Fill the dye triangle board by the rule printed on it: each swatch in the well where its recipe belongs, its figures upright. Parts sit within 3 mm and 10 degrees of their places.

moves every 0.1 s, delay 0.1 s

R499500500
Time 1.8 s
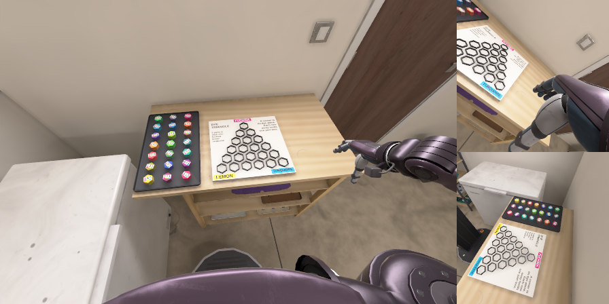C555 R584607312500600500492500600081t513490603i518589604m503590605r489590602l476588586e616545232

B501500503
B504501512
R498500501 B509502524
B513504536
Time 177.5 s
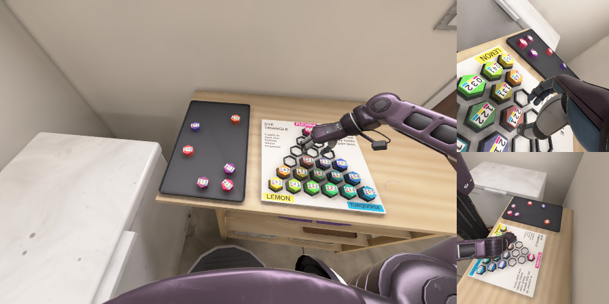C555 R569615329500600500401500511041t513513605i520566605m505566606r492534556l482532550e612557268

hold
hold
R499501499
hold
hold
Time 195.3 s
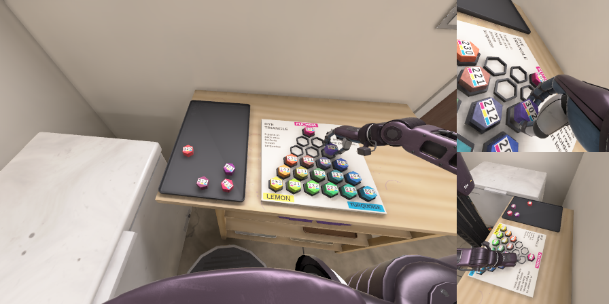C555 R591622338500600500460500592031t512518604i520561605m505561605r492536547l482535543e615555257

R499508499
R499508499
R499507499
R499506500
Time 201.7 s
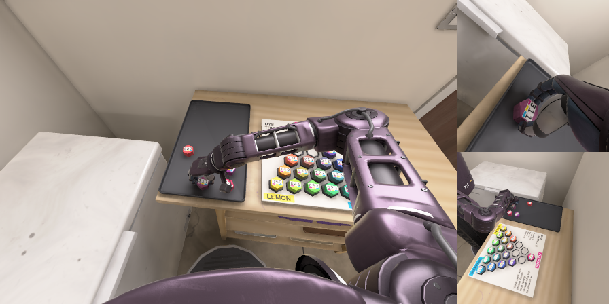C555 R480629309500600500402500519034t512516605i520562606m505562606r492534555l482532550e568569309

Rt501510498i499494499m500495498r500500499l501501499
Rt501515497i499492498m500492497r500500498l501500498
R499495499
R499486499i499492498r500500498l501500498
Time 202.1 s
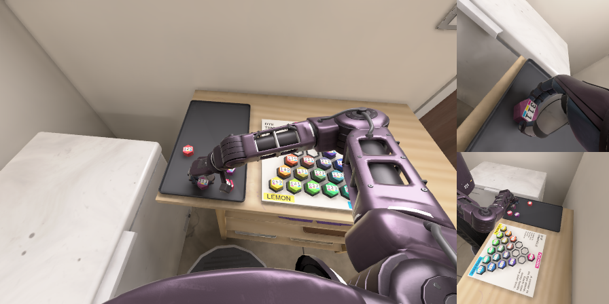C555 R480629309500600500402500519031t513517605i520560605m506561605r492534554l482533548e568569309

R506476501r500500498l501500498
R518469505r500500498
R533472509t502515497r500500498l500500498
R546481513500499500500e543475480
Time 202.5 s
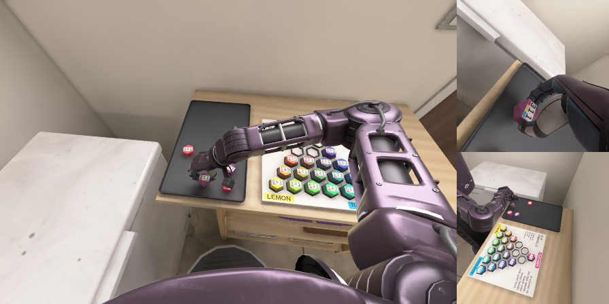C555 R485619311500600500402500519031t512517605i520560605m506560605r492534551l483533546e575561307

R554492516500498500500r499500498l500500498e545478474
R557497518
R557499518500499500500r500500498l500501499
R557500517500499499500
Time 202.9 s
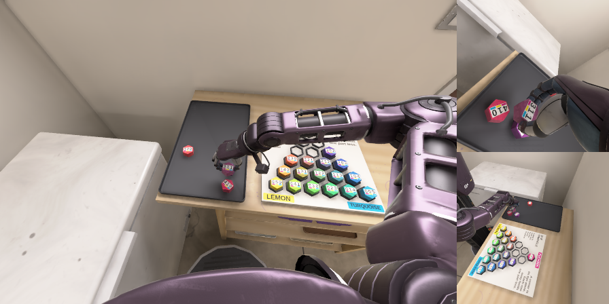C555 R505616317500600500402499518031t513517605i520560605m506560605r492534549l483533544e592555296

R556500517500498499500
R556500517
R556500517500498500500m499494499r499501499l500501499
R557500517500498500500
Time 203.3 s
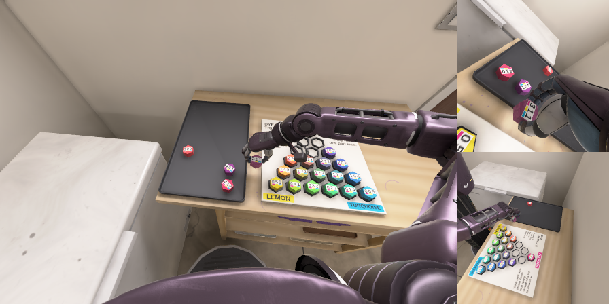C555 R525616324500600500401500516031t513517605i520560605m506560605r492534548l482534544e601555286

R557500517500498499500
R557500518500498499500
R556500518t501515497r500501499e506499490
R556500518500498499500e504497493
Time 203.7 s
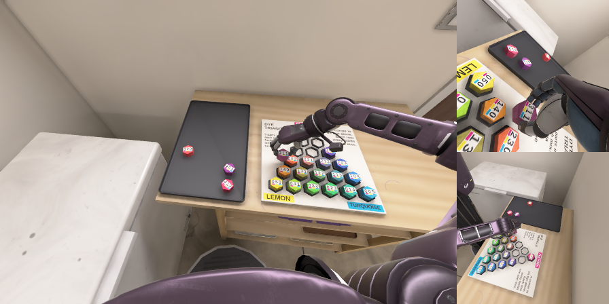C555 R551617331499600500401499514031t513517605i520560605m505560605r491535547l482535543e608556276

R555502517
R552505516
R542510513500499499500
R526515508
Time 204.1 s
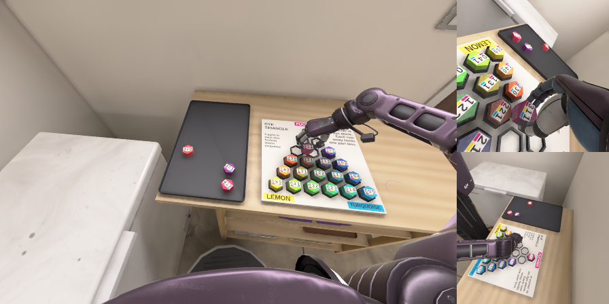C555 R572618338499600500401499512031t513517605i520560605m505560605r491536547l482535543e607556276

R512515503
hold
hold
hold
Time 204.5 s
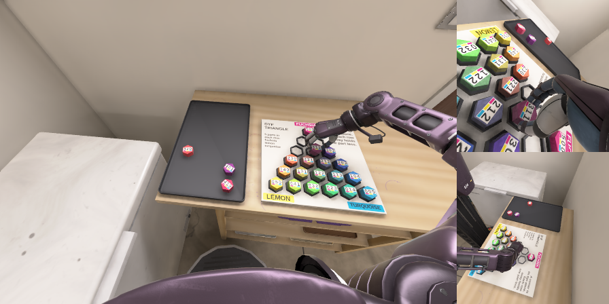C555 R577622340500600500401500511031t513517605i520560605m505560605r491536547l482535543e607558277

R498501500
R497502500
R497504500t500515496i500494499
R498505499
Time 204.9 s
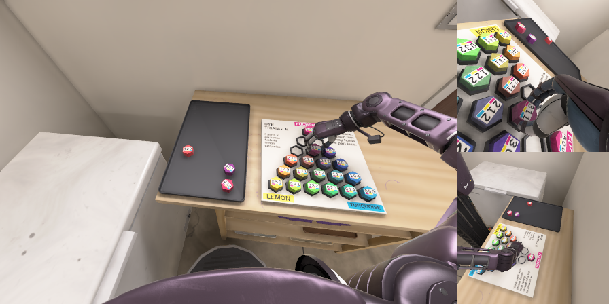C555 R577623340500600500401500511031t513517605i520560605m505560605r491536547l482535543e606558278

R499506499
R499506499
R499505500
hold
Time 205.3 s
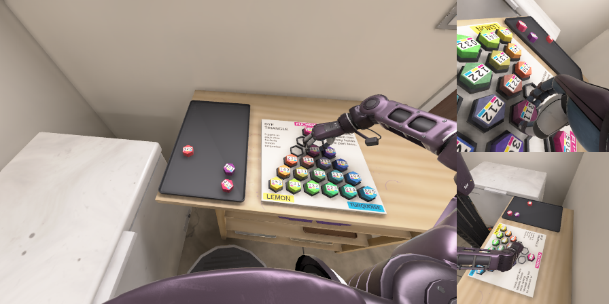C555 R577625340500600500401500512031t512517604i520560605m505561606r491536547l482535543e606559278

hold
hold
Rt501507499i499497500m500496499
Rt501500500i500499500m500499500
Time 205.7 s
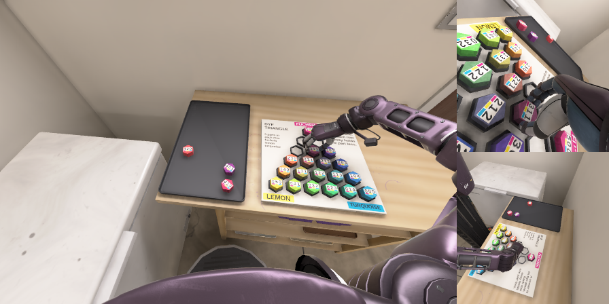C555 R577626340500600500401500512031t512517604i520560605m505561606r491536547l482535543e606559279

Rt500498500i500502500m500502500
Rt500496500i500504500m500505500
R499500499i500504500
hold
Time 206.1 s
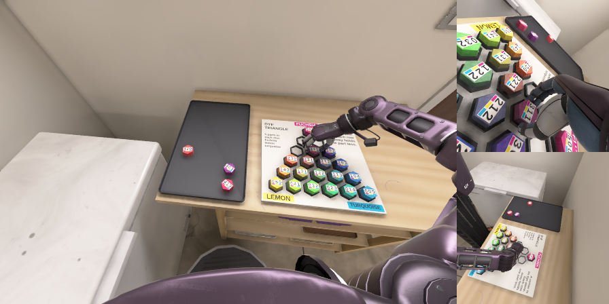C555 R577626340500600500401500511039t512513604i520564605m505565606r491536547l482535543e606559278

Rt501500500i500502500r500498502l500499502
Rr500498505l500499504
R499494500r500499504l500498505
R499486499r500500503l500500502
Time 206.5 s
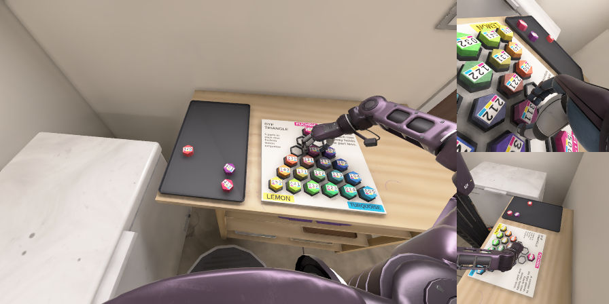C555 R577625340500600500401500511040t512513604i520565605m505566606r491534551l482533546e606559278

R492478499r500500502l501499502
R479474499500499500500l501500501
R463477500500498500500r500500502l501499502e498490505
R449486501500497500500e493494512
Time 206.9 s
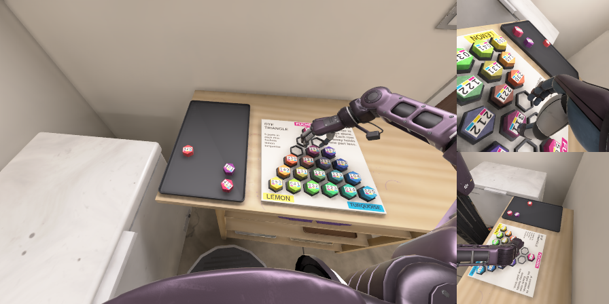C555 R570617340500600500401500510040t512513604i520565605m505566606r492534553l482533548e606556278

R442494501500497500500r500500502l500500501e490496516
R440498501500497501500r500500502e486499521
R440499500500497501500l500501501e483498524
R439500500500496501500
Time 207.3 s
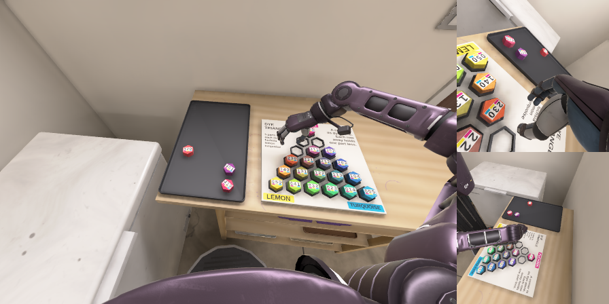C555 R547615340500600500400500506040t512513604i520565605m505566606r492534555l482533550e601555286

R440500500500496500500
R440500500500497500500
R440499500500497500500
R440499500501497501500e466498529
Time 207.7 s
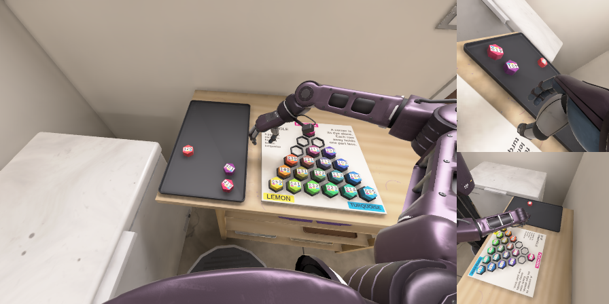C555 R524615341501600500400501501040t512513604i520565605m505566606r492534556l482533550e591555297

R440499500501497501500
R440499500501497500500
R439500500500497500500
R440500500500497500500e455500522
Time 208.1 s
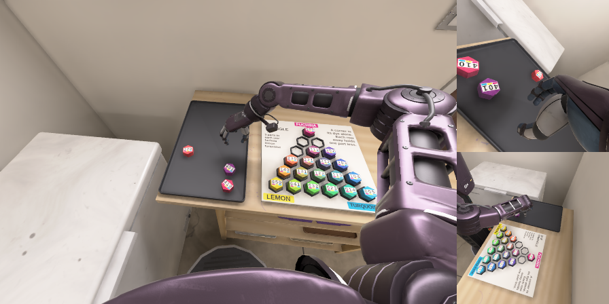C555 R500616341501600500400500497040t512513604i520565605m505566606r492534556l482533550e575555308

R440500500500497501500e452501520
R440499500501497501500e450501517
R441502500501497500500e449505513
R445506500501497500500e450506509
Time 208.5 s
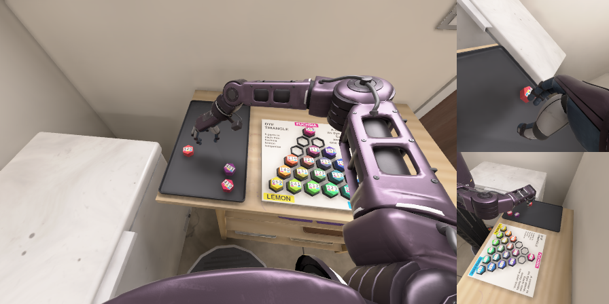C555 R480616342500600500400500493040t512513604i520565605m505566606r492534556l482533550e561555313

R455511500500497500500
R470515500
R485513499
hold
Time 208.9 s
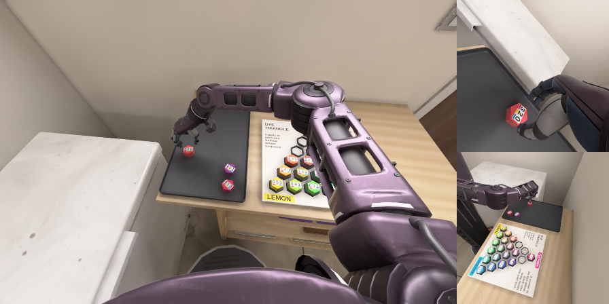C555 R464621342500600499401500490040t512513604i520565605m505566606r492534556l482533550e543560316

R499502499
R500500499
hold
R500500499
R499505499501501500500
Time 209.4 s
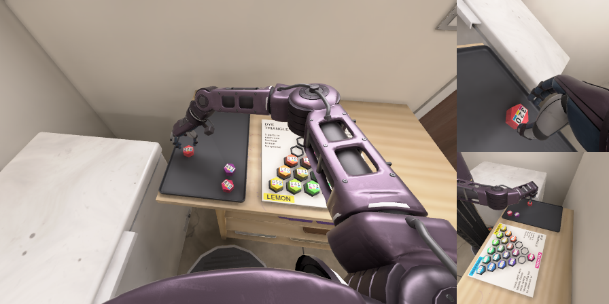C555 R464622342500600500401500490040t512513604i520565605m505566606r492534556l482533550e542560316

R499511499501502500500
R499515499500502500500
R499515499
R499512499
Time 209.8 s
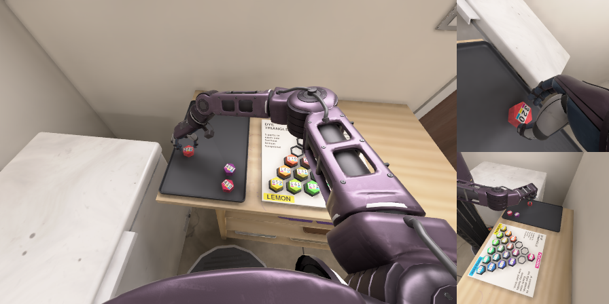C555 R464626342500600500400500492040t512513604i520565605m505566606r492534556l482533550e542564315

R499508499
R499504499
hold
hold
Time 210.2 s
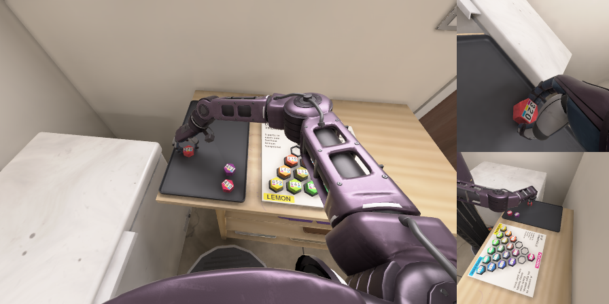C555 R463629342500600500400500492040t512513604i520565605m505566606r492534556l482533550e541565315

R500500499
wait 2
Rt500506500i500494500m500493499
Rt500502500i500498500m500498499
Rt500506500i499497500m500496499r500500499l500500499
Rt500501500m500499500
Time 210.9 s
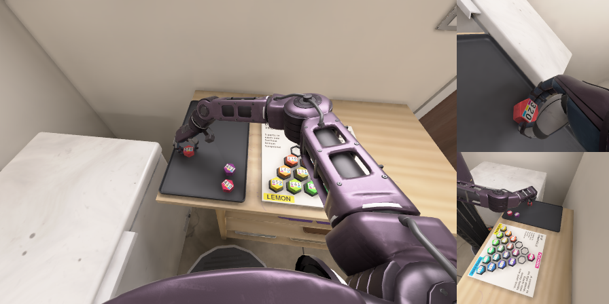C555 R464629342500600500400500492034t513515604i520562605m505562605r492534556l482533550e541565315

Rt501506499i499496499m500496499
Rt501511498i500493499m500494499r500500497l500500498
R499498498t501513497m500493498l501500498
R499490498t501513498i500493499
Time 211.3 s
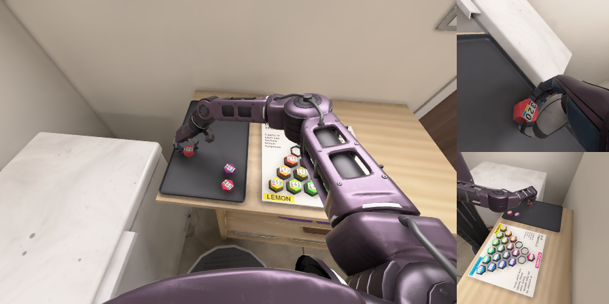C555 R464629342500600500400500492032t513517604i520561605m505561605r492534553l482533548e541565315

R501481499t501513498i499493499r500500498l501501498
R511472499500501500500r500500498e516479502
R525469499m500493498r500500498l500500498e528475501
R541476499500502500500
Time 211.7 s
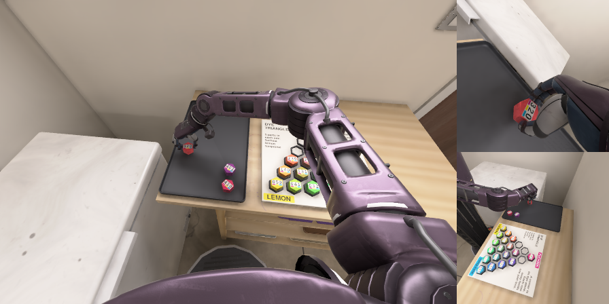C555 R466621342500600500400500493031t513517604i520561605m505561605r492534551l482534546e547558316

R552486499500503500500t500513497r500500498l500500498
R558495499500504500500
R559499499499503500500e551497484
R559500498499503499500e547497482
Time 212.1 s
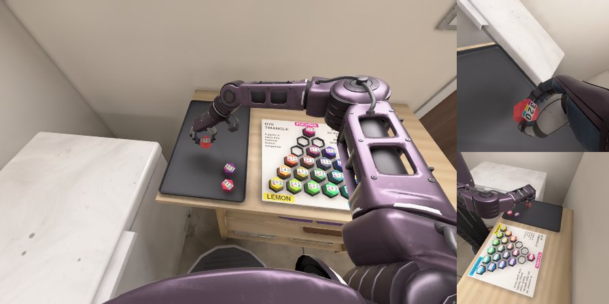C555 R487616342499600501400499497031t512517604i520561605m505561605r492534549l482534544e567555311

R558500499500503499500r500501499l500501499e545499479
R558499499500503500500e542500477
R560500499500503500500
R558500498499503499500
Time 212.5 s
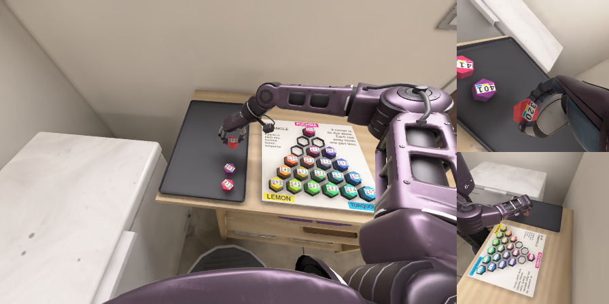C555 R510616342499600501400499501031t512517604i520561605m505561605r492534548l482535543e585555302

R558501498499503499500t501513497r500501499
R558499499500503500500
R559499499500503500500e528499472
R559500499500503499500
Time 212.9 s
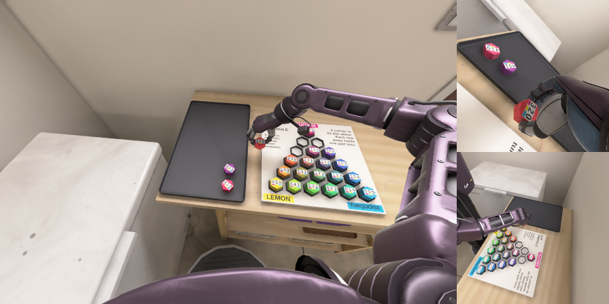C555 R533617341499600500400499505031t512517604i520561605m505561605r492535547l482535543e597556291

R558501499500503499500
R555504499500503499500
R549508499500503500500
R535513499
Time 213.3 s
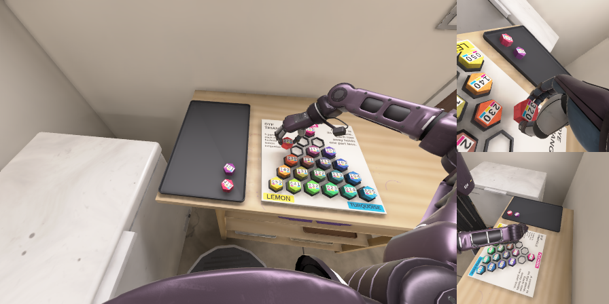C555 R556617341500600501400500509031t512517604i520561605m505561605r492535547l482535543e604557282

R519515500
R506511500
R501504500500501499500
hold
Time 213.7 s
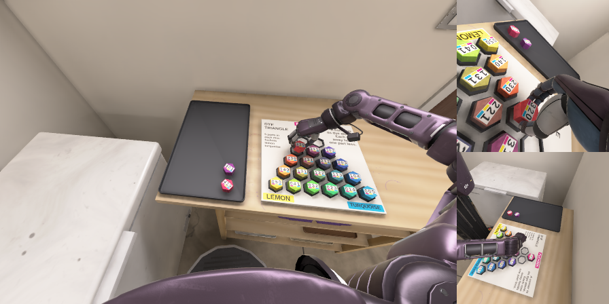C555 R563622341499600500401499511031t512517604i520561605m505561605r492535547l482535543e604558281

R499499499
hold
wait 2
R498499499
hold
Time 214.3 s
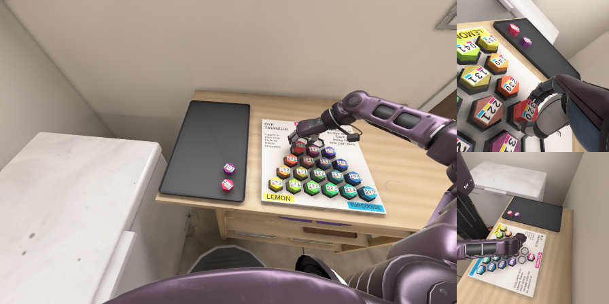C555 R564622341500600500401500512031t512517604i520561605m505561605r492535547l482535543e604558281

hold
hold
R499503500500499500500
R498506501
R498507501
